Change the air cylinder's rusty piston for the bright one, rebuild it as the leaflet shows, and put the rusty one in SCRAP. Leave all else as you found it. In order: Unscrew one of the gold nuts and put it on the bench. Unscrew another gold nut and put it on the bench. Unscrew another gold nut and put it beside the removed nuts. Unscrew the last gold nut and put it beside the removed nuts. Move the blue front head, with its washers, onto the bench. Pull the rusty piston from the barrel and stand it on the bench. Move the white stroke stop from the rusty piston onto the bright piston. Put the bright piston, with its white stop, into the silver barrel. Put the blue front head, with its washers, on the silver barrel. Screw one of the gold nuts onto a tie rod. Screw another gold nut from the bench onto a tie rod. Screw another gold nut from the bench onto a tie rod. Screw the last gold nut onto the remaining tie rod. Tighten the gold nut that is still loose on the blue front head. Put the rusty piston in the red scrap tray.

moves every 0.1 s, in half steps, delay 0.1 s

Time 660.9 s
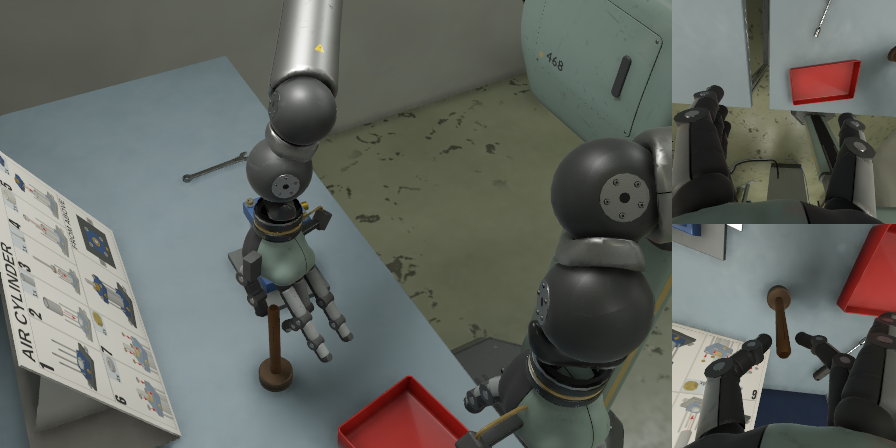C547 R485712410496599486581495441027t500477645i523599632m500521646r477599632e499615490 L548666333500600501452500588126t500576645i523426647m500426647r477426647e618584357

Ri500504496r500503498
hold
Rr500504496
Rt500502500i500504497m500498500r500502498
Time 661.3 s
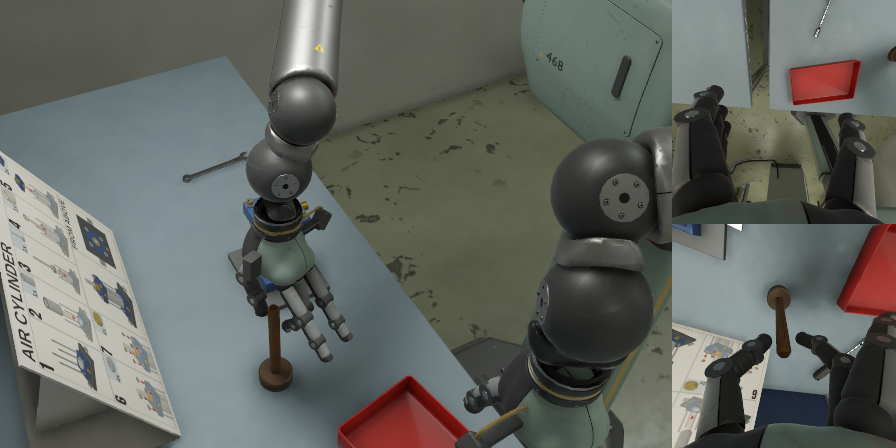C547 R485712410496599486581494441027t500477645i523599632m500521646r477601631e499615490 L548666333500600501452500588126t500576645i523426647m500426647r477426647e618584357

R502498502t500505500m500496500
R500498502
Rt500505500m500496500
Rt500505500m500496500
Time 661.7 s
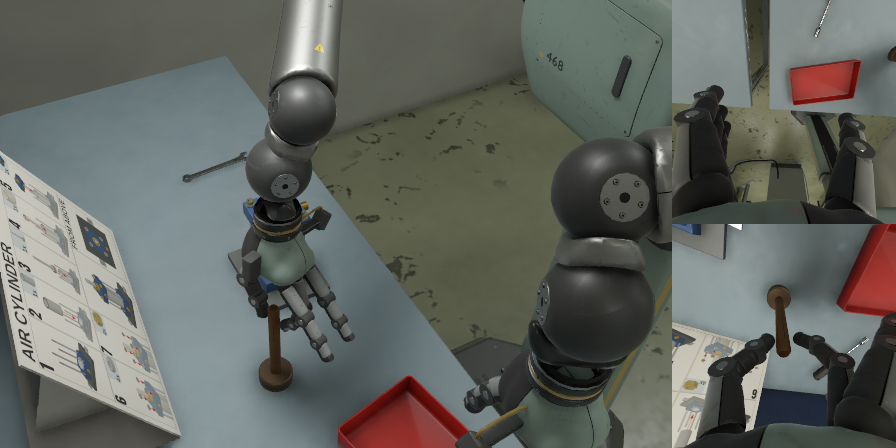C547 R485712410496599486581495441020t500480645i523602630m500518646r477602629e499615490 L548666333500600501452500588126t500576645i523426647m500426647r477426647e618584357

Rt500505500m500496500
Rt500499500m500496500
Rt500499500m500496500
Rt500505498i500499501m500494497r500499501
Rt500513495i500496504m500486493r500494505
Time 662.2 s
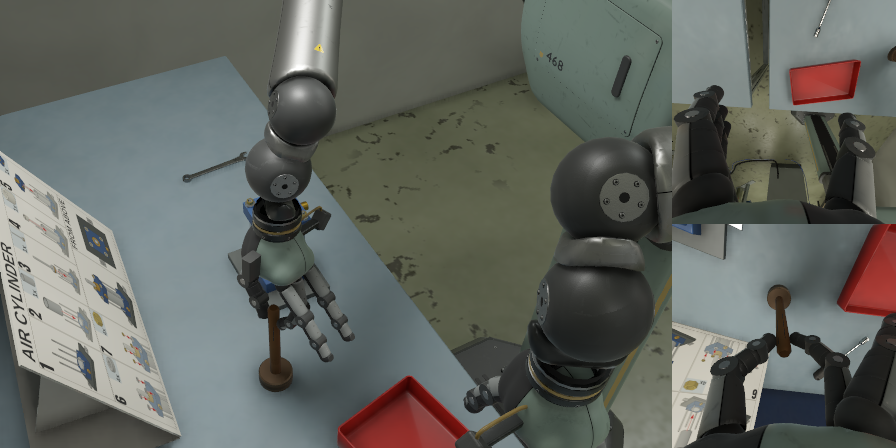C547 R485712410496599486581494441014t500482645i523603629m500514647r477602629e499615490 L548666333500600501452500588126t500576645i523426647m500426647r477426647e618584357

Rt500519492i500494505m500478489
Ri500493506r500494505
Ri500492506m500478489r500494505
Rr500493505
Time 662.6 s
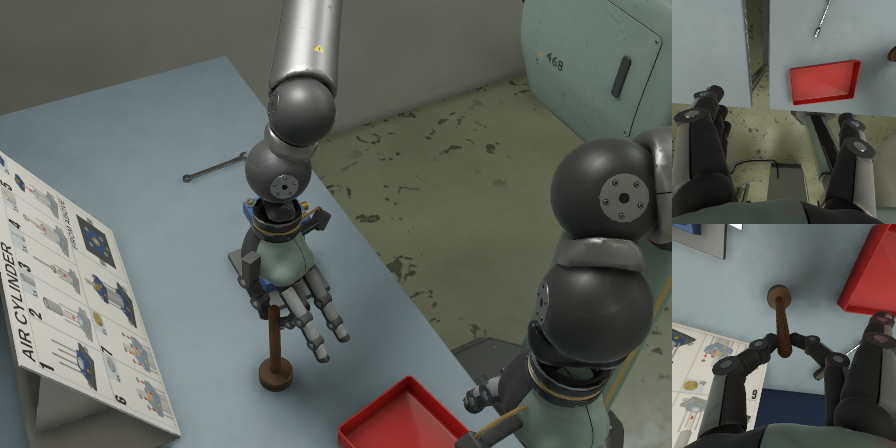C547 R485712410496599486581495441010t500485644i523595636m500513646r477596635e499615490 L548666333500600501452500588126t500576645i523426647m500426647r477426647e618584357

Ri500496503r500493505
Ri500496503r500494504
R502494502r500494504
R502482502i500499501
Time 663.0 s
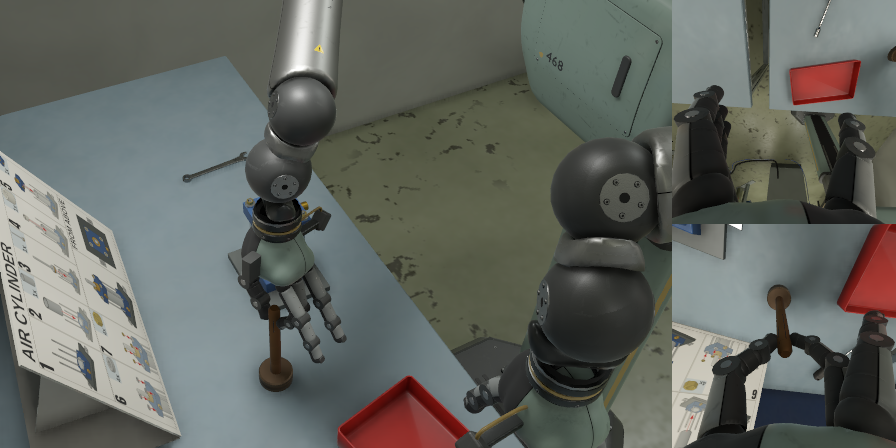C547 R485712410496599486581495441010t500485644i523589640m500513646r477588640e499615490 L548666333500600501452500588126t500576645i523426647m500426647r477426647e618584357

R502466502
R501452504
R503442505500498502500
R506440501
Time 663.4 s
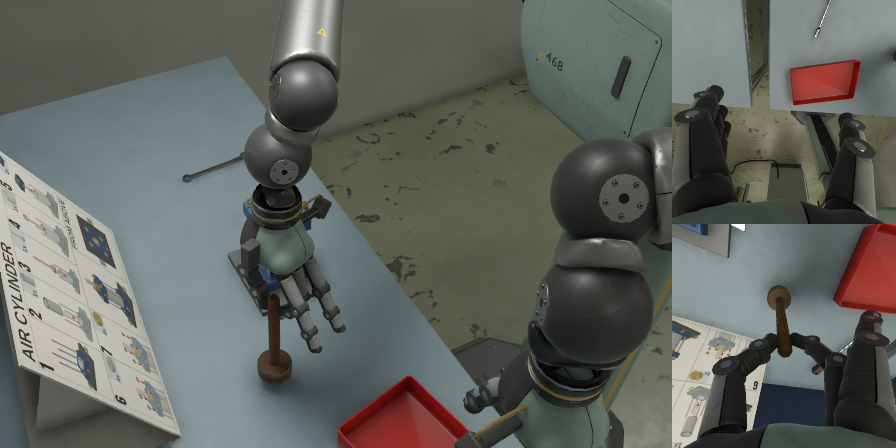C547 R485705410496599486581495441010t500485644i523588641m500513646r477585642e500612491 L548666333500600501452500588126t500576645i523426647m500426647r477426647e618584357

R508446500500496500500e515470497
R515456497500494498500e516474493
R520466494500492500500
R529480490500492500500
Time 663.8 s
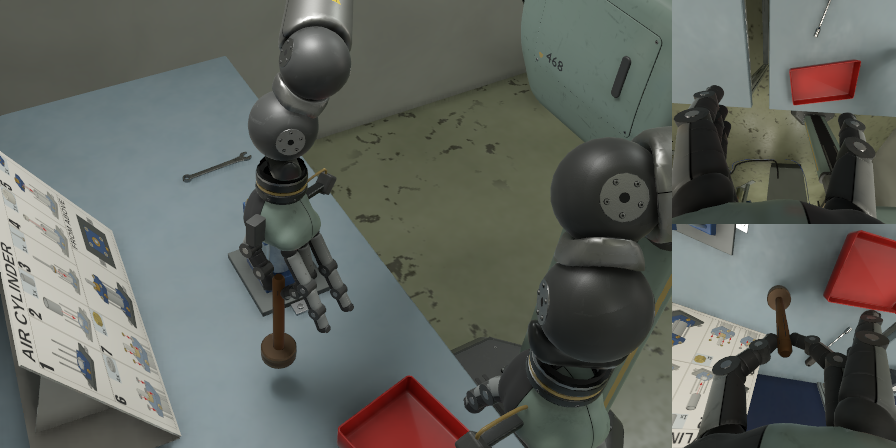C547 R487694409497599485583495444010t500485644i523588641m500513646r477585642e502605492 L548666333500600501452500588126t500576645i523426647m500426647r477426647e618584357

R538490483500490500500
R547494479500488500500
R556496475500488500500
R565496470500488500500
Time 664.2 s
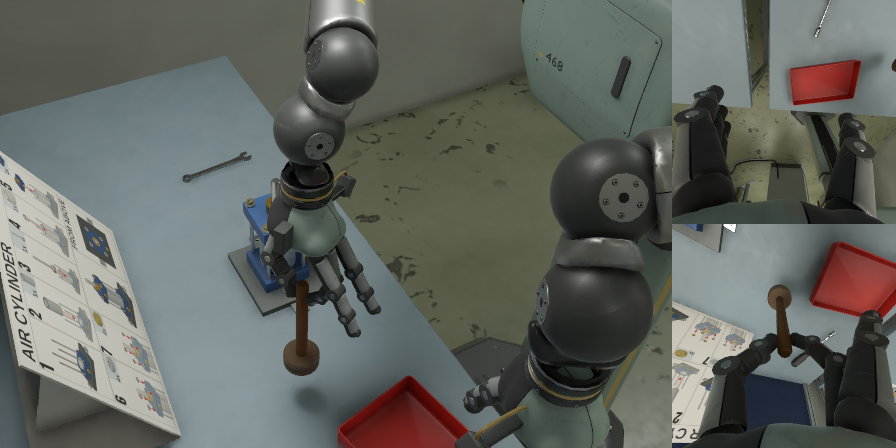C547 R496693404498599485587495451010t500485644i523588641m500513646r477585642e505603488 L548666333500600501452500588126t500576645i523426647m500426647r477426647e618584357

R570496467498486500500
R575496464498486500500
R577496465500486500500
R572496466500488500500e538498455
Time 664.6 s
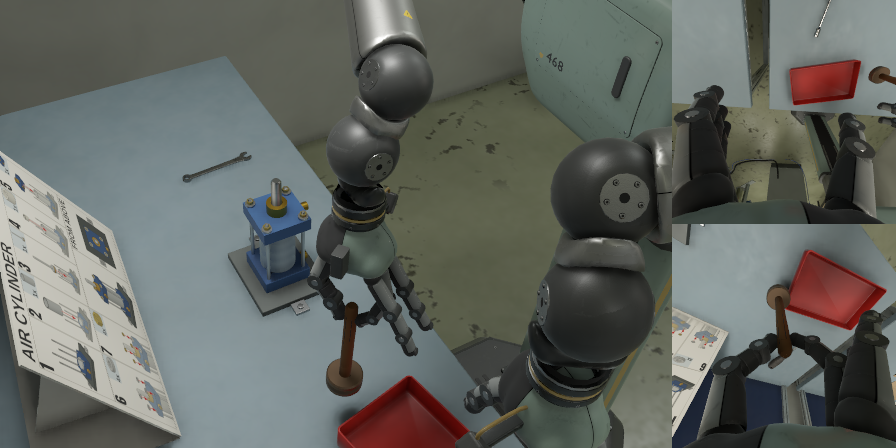C547 R512693395499599485592495461010t500485644i523588641m500513646r477585642e509603481 L548666333500600501452500588126t500576645i523426647m500426647r477426647e618584357

R568496467498488500500e537496459
R563496470498488500500
R556496475498490500500
R547496481500492500500
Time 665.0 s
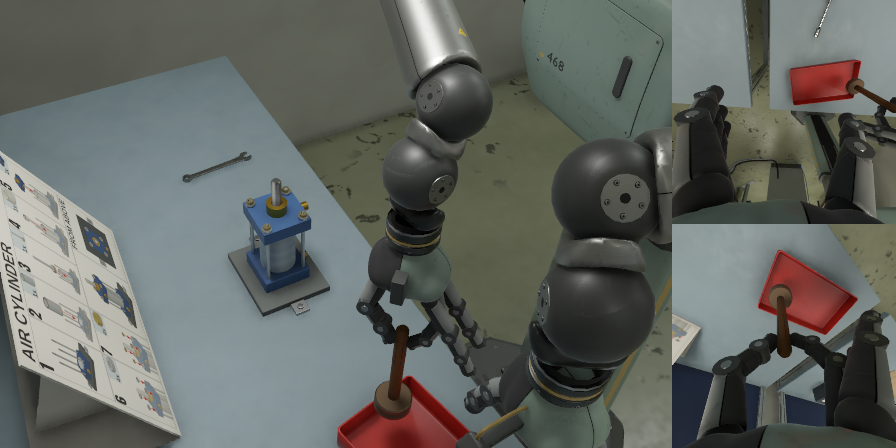C547 R526693387501599485595495469010t500485644i523588641m500513646r477585642e517603473 L548666333500600501452500588126t500576645i523426647m500426647r477426647e618584357

R536496485500492500500
R527496489
R520496494498496500500
R515498497
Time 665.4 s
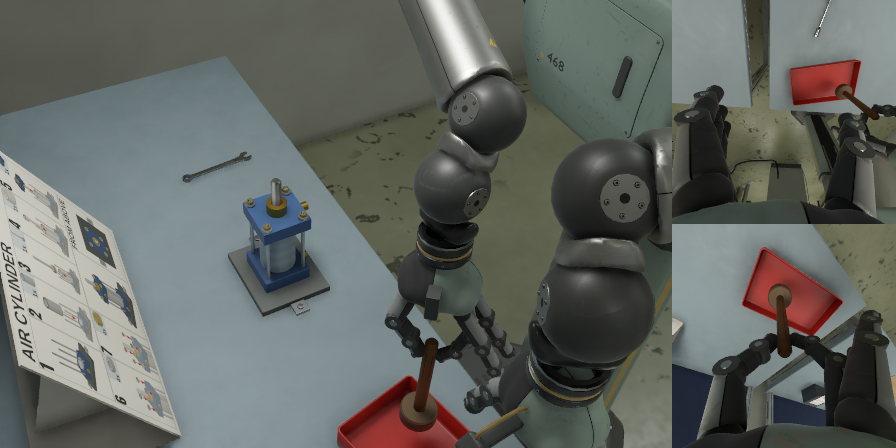C547 R533693384501599485596495473010t500485644i523588641m500513646r477585642e522603468 L548666333500600501452500588126t500576645i523426647m500426647r477426647e618584357

R508502500500498500500
R504508503
R501512504
R501512504
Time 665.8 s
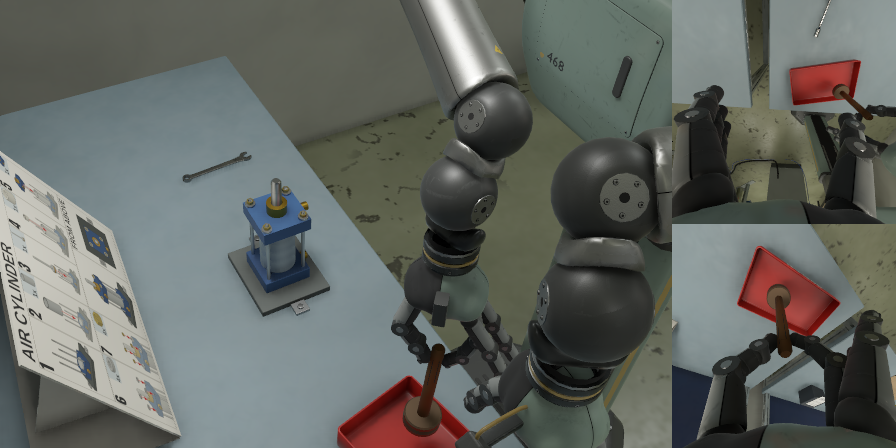C547 R535695383502599485597495475010t500485644i523588641m500513646r477585642e523604467 L548666333500600501452500588126t500576645i523426647m500426647r477426647e618584357

R501508504
R501504504
hold
hold
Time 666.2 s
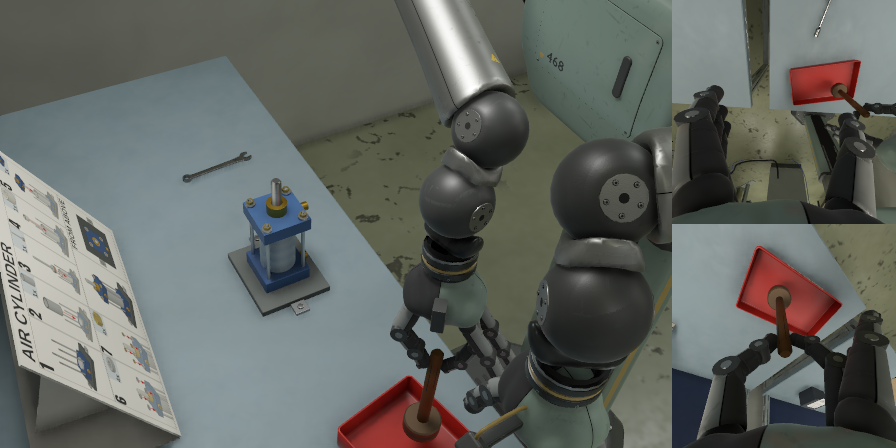C547 R535697383502599485597495475010t500485644i523588641m500513646r477585642e522606466 L548666333500600501452500588126t500576645i523426647m500426647r477426647e618584357

hold
hold
hold
hold
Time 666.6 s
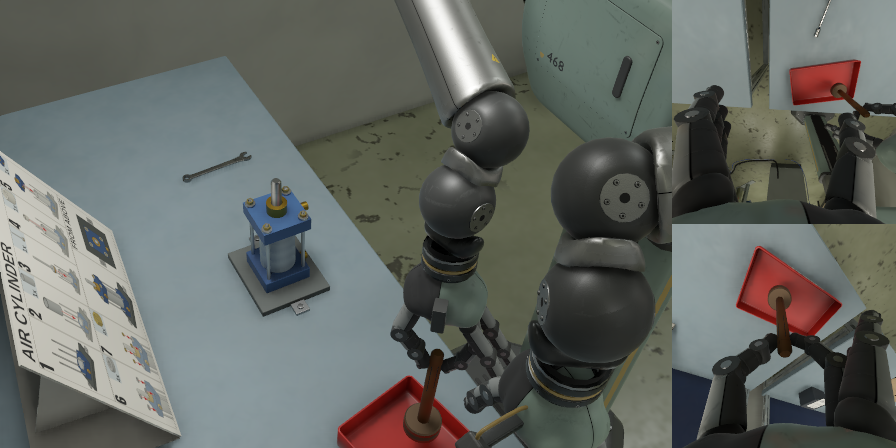C547 R535697383502599485597495475010t500485644i523588641m500513646r477585642e522606466 L548666333500600501452500588126t500576645i523426647m500426647r477426647e618584357

R501494504
hold
hold
R501510504
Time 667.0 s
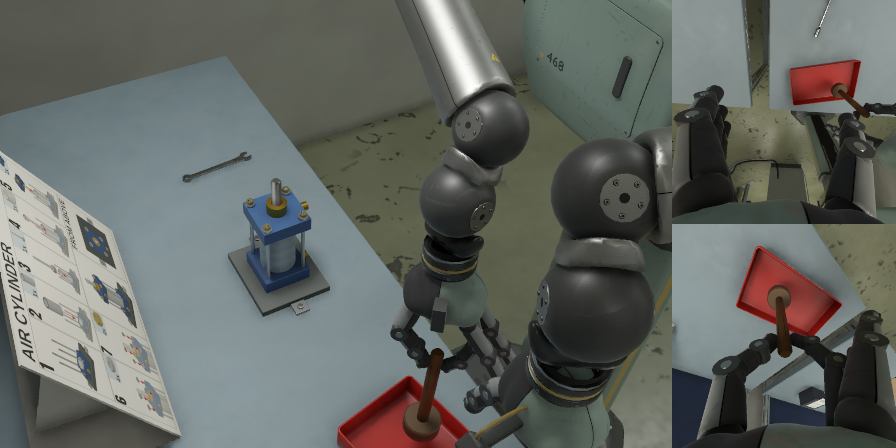C547 R535697383502599485597495475010t500485644i523588641m500513646r477585642e522606466 L548666333500600501452500588126t500576645i523426647m500426647r477426647e618584357

R501526504
R501536504
R501538504
R501534504
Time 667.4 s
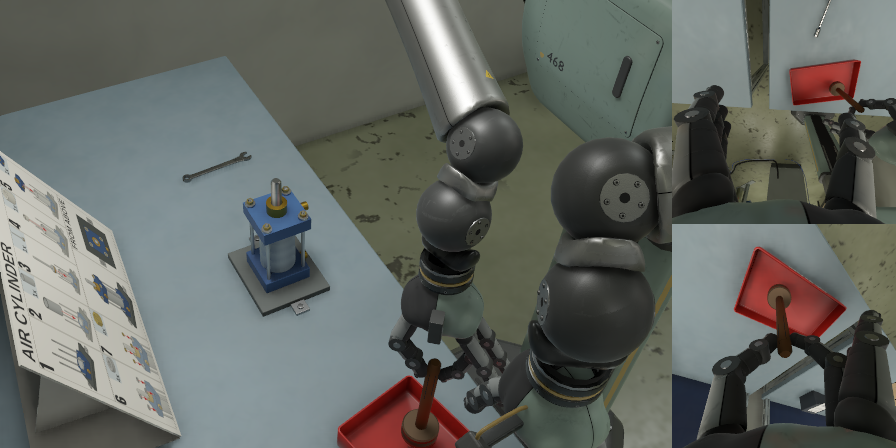C547 R535703383502599485597495475010t500485644i523588641m500513646r477585642e521609465 L548666333500600501452500588126t500576645i523426647m500426647r477426647e618584357

R501526504
R503510505
R504500503
hold
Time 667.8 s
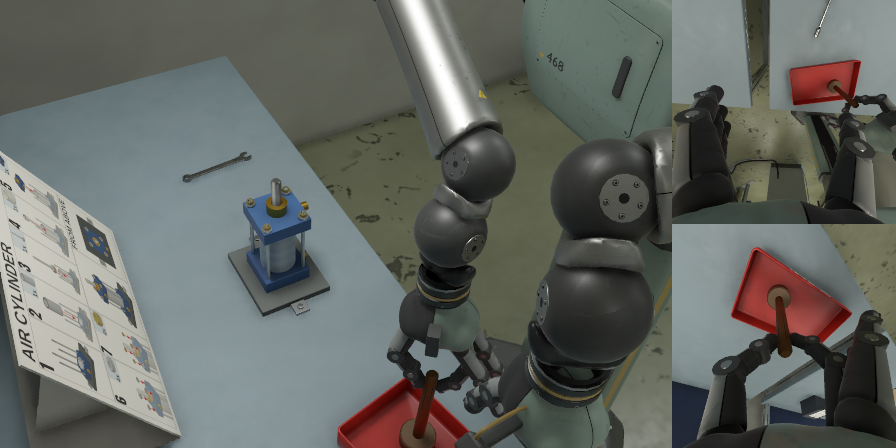C547 R535708383502599485597495475010t500485644i523588641m500513646r477585642e521613464 L548666333500600501452500588126t500576645i523426647m500426647r477426647e618584357

hold
hold
R501500504
R501504504
